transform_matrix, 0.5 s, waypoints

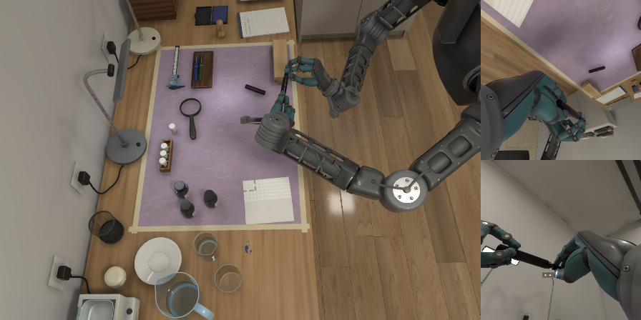R 532 -24 255, 98 -19 0, -4 -21 98, 8, tips 15 34 124, 23 54 126, 6 59 124, -10 43 56. L 556 79 252, -21 -98 -2, 18 -6 98, 10, tips 15 -33 124, 24 -61 125, 6 -55 125, -10 -41 61. Base. Camera 624 814 1243, 6 -47 -88, -100 0 -7
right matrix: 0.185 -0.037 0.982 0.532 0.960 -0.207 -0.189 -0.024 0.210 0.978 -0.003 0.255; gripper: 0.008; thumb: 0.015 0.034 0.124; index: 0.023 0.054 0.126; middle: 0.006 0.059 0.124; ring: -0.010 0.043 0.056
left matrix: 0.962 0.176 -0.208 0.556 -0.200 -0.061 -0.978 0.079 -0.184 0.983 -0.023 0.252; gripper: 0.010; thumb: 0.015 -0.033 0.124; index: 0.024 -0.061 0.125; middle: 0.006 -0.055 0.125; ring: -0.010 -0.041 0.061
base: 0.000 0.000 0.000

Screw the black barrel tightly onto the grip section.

right matrix: 0.186 -0.037 0.982 0.531 0.959 -0.208 -0.190 -0.023 0.212 0.977 -0.004 0.254; gripper: 0.000; thumb: 0.019 0.048 0.120; index: 0.021 0.044 0.122; middle: 0.006 0.055 0.123
left matrix: 0.588 -0.781 -0.209 0.555 -0.143 0.154 -0.978 0.080 0.796 0.605 -0.021 0.252; gripper: 0.000; thumb: 0.016 -0.038 0.123; index: 0.023 -0.058 0.124; middle: 0.006 -0.054 0.125
